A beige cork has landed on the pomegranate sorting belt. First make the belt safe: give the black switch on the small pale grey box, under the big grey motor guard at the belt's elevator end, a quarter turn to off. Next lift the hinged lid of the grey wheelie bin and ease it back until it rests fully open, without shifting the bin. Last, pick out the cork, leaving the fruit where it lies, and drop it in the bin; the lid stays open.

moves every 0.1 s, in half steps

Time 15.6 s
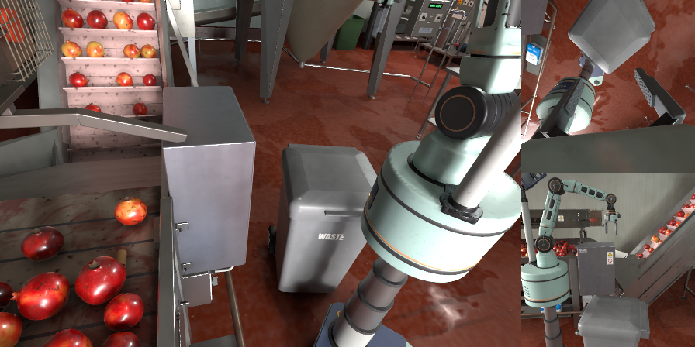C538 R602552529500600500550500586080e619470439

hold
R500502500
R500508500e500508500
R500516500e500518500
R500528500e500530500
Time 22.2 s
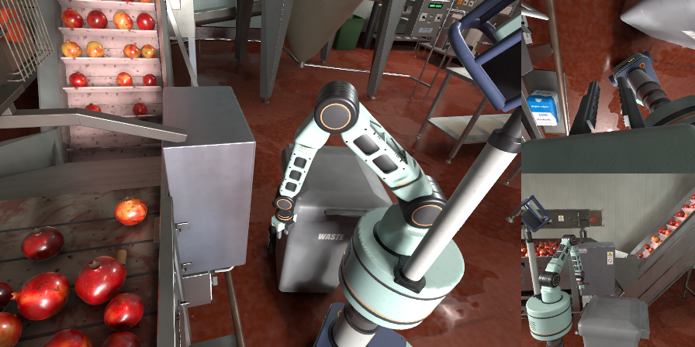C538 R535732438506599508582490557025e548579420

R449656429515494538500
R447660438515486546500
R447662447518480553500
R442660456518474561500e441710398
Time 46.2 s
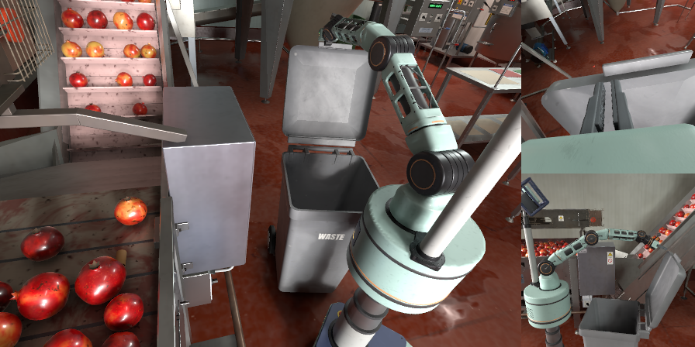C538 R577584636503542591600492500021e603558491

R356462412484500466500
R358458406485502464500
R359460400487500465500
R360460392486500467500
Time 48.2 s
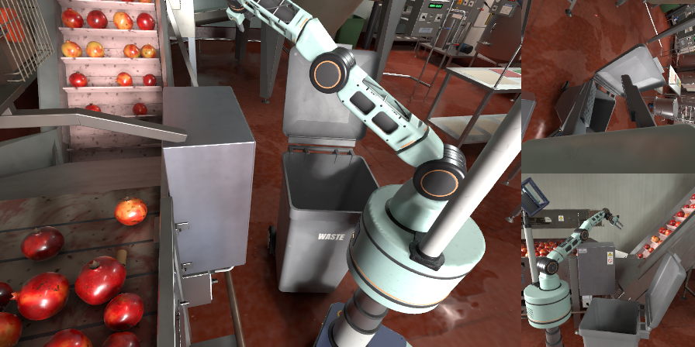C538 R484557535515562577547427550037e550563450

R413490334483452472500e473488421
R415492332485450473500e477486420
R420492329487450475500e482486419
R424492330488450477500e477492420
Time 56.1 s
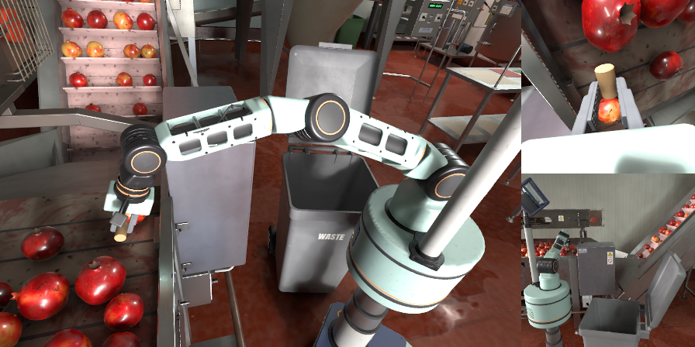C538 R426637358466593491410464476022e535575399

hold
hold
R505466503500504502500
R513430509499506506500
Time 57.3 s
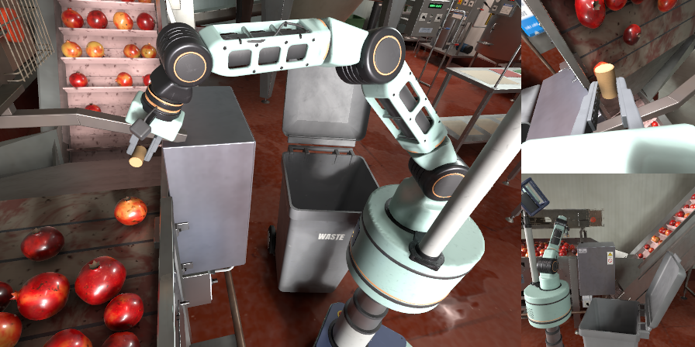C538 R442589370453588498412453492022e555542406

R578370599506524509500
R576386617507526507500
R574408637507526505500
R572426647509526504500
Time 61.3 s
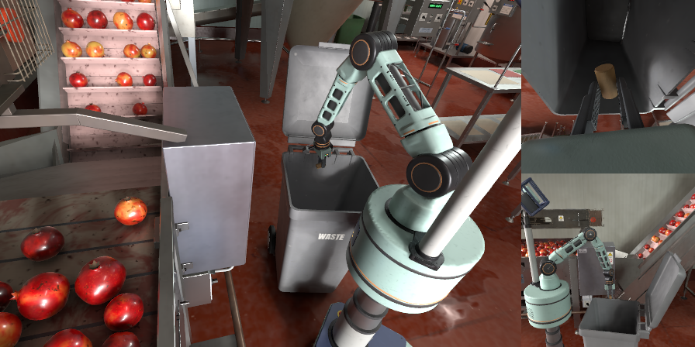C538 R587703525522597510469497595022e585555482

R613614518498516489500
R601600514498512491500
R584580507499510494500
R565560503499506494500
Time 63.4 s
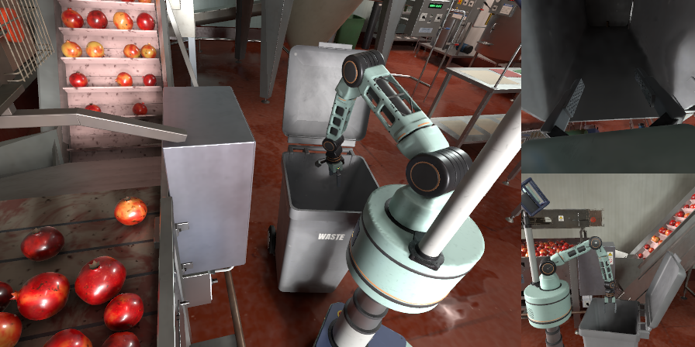C538 R606718527528596507477500597080e586573493

R502388498
R502374500
R502374498
R502388498
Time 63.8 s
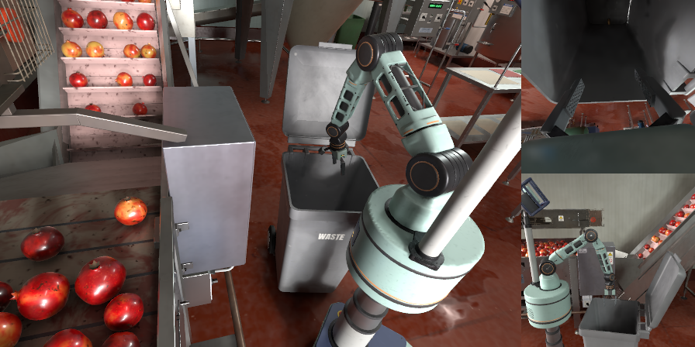C538 R606699527528596507477500597080e592557487

R502408498
R498438500
R498464500
R498484500
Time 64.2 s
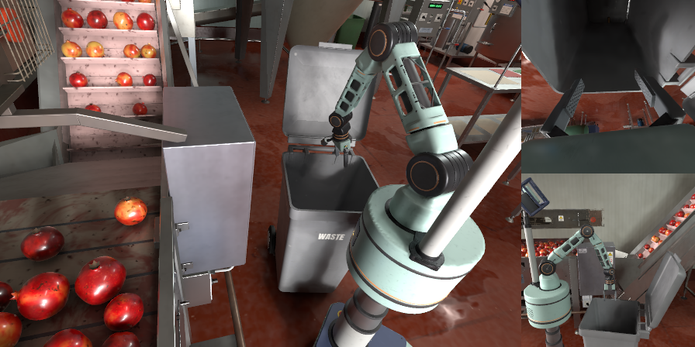C538 R606689527528596507477500597080e597548481

hold
hold
R502500500
hold
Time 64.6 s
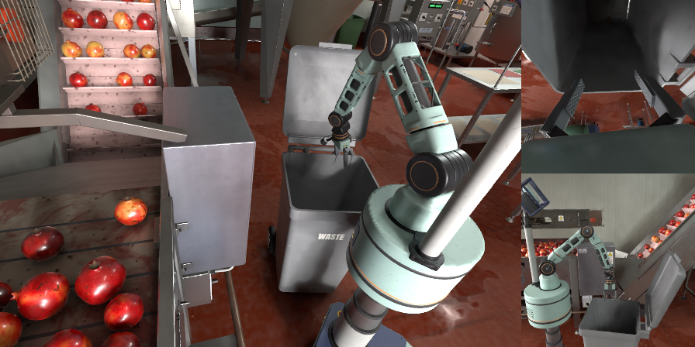C538 R606689527528596507477500597080e597547481

hold
hold
hold
hold
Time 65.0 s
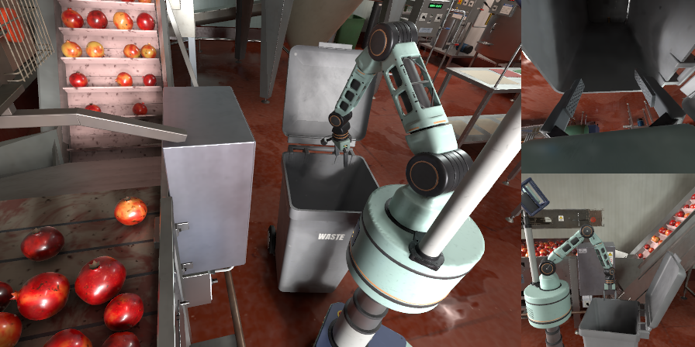C538 R606689527528596507477500597080e597548481

hold
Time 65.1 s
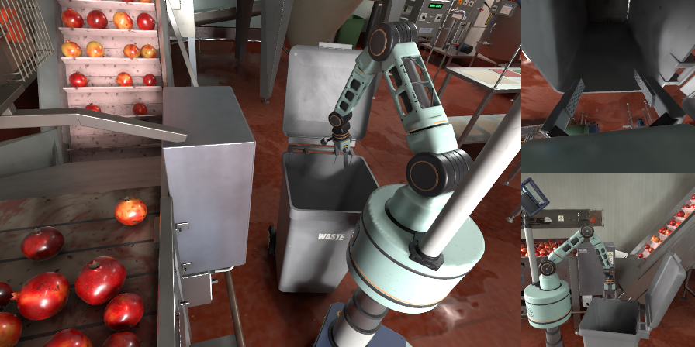C538 R606689527528596507477500597080e597548481

hold
hold
hold
hold
hold
hold
hold
hold
hold
hold
hold
hold
hold
hold
hold
R502498498
hold
hold
hold
hold
hold
hold
hold
hold
hold
hold
hold
hold
hold
hold
hold
hold
hold
hold
hold
hold
hold
hold
hold
hold
R502498498
hold
hold
hold
hold
R498500502
hold
R500500500
hold
hold
hold
hold
hold
hold
hold
hold
hold
hold
hold
hold
hold
hold
hold
hold
hold
hold
hold
hold
hold
hold
hold
hold
hold
hold
hold
hold
hold
hold
hold
hold
hold
hold
hold
hold
hold
hold
hold
hold
hold
hold
hold
hold
hold
hold
R502498498
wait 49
done
